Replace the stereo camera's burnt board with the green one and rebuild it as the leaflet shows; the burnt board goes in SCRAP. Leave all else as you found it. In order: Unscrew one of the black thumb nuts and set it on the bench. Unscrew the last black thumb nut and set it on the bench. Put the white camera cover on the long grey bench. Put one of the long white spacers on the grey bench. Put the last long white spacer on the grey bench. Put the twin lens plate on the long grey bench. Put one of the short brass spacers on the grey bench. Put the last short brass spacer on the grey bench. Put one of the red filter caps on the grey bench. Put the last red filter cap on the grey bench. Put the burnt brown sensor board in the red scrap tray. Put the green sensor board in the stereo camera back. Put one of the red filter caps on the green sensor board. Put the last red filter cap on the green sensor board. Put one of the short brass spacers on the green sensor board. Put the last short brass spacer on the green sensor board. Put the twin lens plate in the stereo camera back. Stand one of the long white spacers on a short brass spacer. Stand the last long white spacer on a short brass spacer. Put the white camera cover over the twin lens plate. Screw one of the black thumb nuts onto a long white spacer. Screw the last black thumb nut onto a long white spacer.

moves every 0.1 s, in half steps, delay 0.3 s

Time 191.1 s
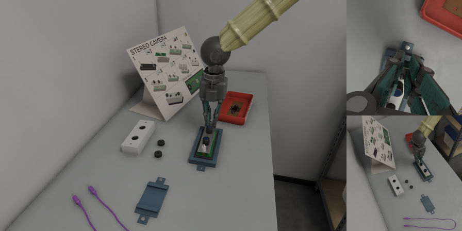C533 R528609413500600500595500470011e623478402

hold
R500502500501500497510
hold
R500502500500500500500
hold
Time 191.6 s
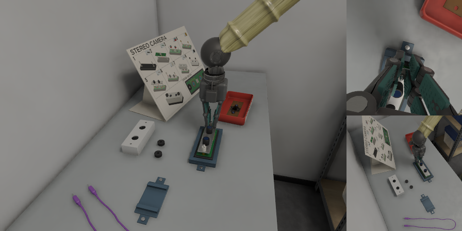C533 R528610413500600500595500470011e622478401

R500496500
R499486498e508496505
R499472498
R499448498
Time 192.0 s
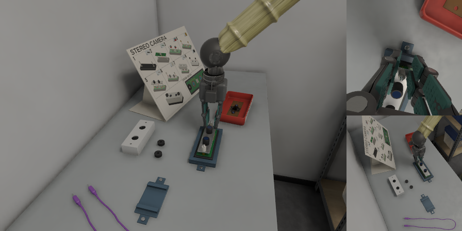C533 R528610413500600500595500470021e623478401

R492430498
R469434495
R443454495e478510490
R414488494e445538491
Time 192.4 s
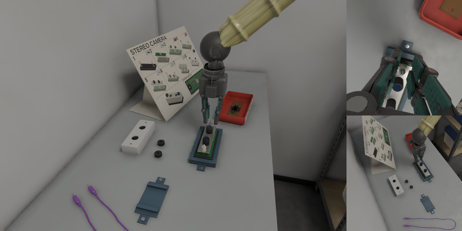C533 R527601413500600500595500470021e626474400

R394514492500500500540e422558487
R381526488500498500540e409574481
R375528487501500502540e404584476
R378530488501500502529e406592473
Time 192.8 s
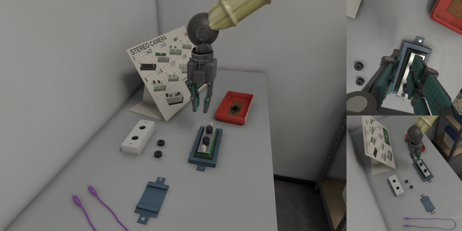C533 R513594412501600500595499470021e616481397

R385528488e412598471
R398526490e424596471
R412524490e434590472
R430520493e448578476
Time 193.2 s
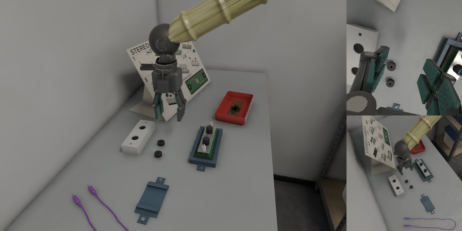C533 R487600409501600499596499471064e595501392

R447520494e460566480
R467516496e477544488
R483512499
R493506500
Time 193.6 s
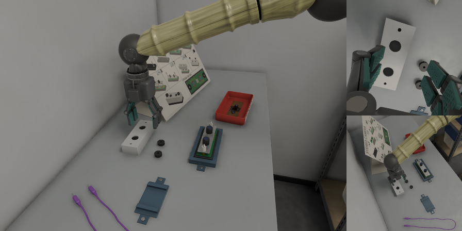C533 R469605407501600499596499471073e583519386

hold
hold
hold
hold
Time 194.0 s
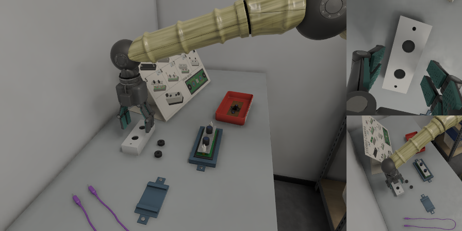C533 R465607407500600500596500471073e581523385

hold
R502510499
R502522499
R500534500
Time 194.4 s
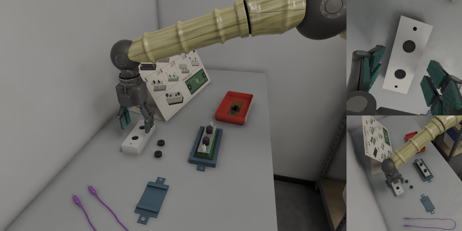C533 R465607406500600500596500471073e581523385

R497536499
R499530498
R502518499
hold
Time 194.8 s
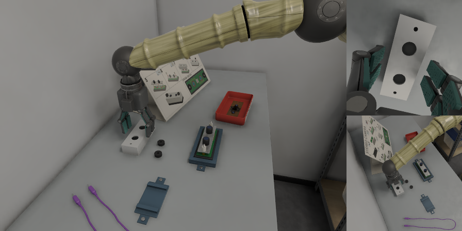C533 R465613407500600500596500471073e580525386

R500500500
R499500498500500500479
hold
R500498500
